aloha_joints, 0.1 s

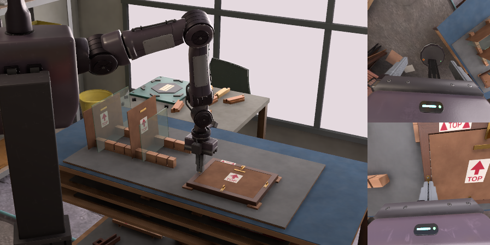R joints 28 110 -96 104 -22 5 -50, 135 -570 47, 0 0 -100, -70 -72 0, 1. L joints 144 29 -117 108 -78 44 162, 428 119 443, 0 0 -100, 0 -100 0, 110. Torso joints 882. Base. Camera -1498 -44 1005, 88 -25 -41, -27 -96 0
[2.506, 0.505, -2.048, 1.886, -1.361, 0.765, 2.836, 1.00, 0.483, 1.912, -1.679, 1.810, -0.381, 0.080, -0.869, 0.01, 0.882, 0.000, 0.000, 0.000]

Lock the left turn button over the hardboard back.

[2.505, 0.504, -2.048, 1.885, -1.361, 0.765, 2.836, 1.00, 0.449, 1.911, -1.660, 1.802, -0.366, 0.091, -1.030, 0.00, 0.882, 0.000, 0.000, 0.000]
